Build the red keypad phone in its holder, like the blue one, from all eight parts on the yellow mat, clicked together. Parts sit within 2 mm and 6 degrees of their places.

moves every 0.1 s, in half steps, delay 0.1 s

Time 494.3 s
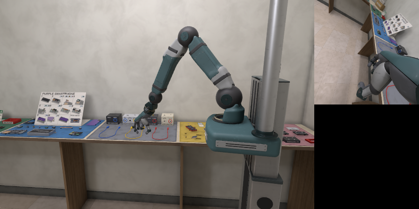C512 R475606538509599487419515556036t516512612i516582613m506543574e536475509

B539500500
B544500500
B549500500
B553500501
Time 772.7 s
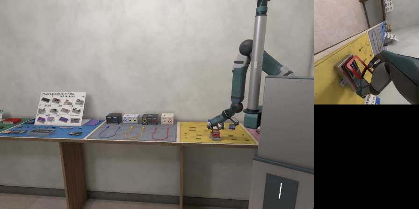C512 R599621594509584553401503511028t517517608i517575608m506545563e630486560

R504524508501500498500
R504520508
R502518507
R502516505
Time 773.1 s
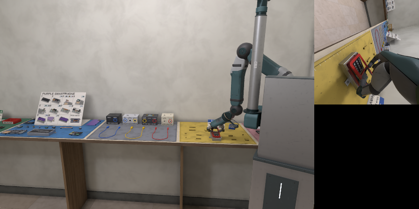C512 R600627596510584553401505511028t517517608i517575608m506545563e628491563

R501512503502500501500
R501510503
hold
hold
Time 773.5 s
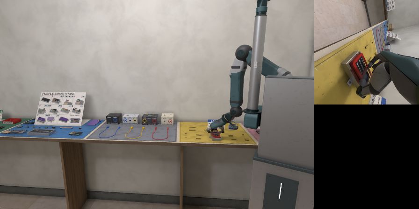C512 R600629596510584553401504511028t517517608i517575608m506545563e627493565

R502500501500500500500
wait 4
Rt500505499i501495499
Rt501500500i500499500
Rt500498500i500502500
Rt499495503i499505502
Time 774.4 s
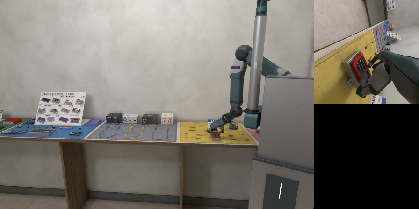C512 R600629596510584553401505512028t517517608i517575608m506545563e627493565

Rt499494505i499507505m500499503
Rt499497503i499505504m500499506
Rt499499501i499502502
Rm500500506
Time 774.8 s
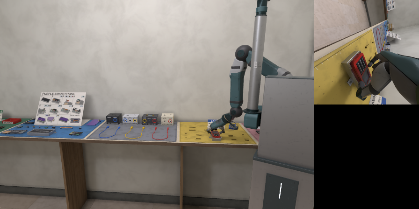C512 R600629596510584553401505512036t516512612i516582612m506544565e627493565

R500492500m500500506
R500478500497502501500
R501470503494508504500m500500503
R505476504489516507500
